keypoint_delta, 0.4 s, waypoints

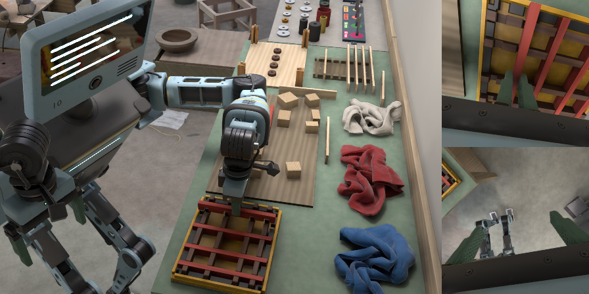R -308 658 566, 0 100 0, -60 0 -80, 110. L 36 859 831, 0 100 -1, -25 -1 -97, 10. Base. Camera 930, 0 62 78, 100 1 0

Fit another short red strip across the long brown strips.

R500500500 L500519500503499510498499490 B500500500
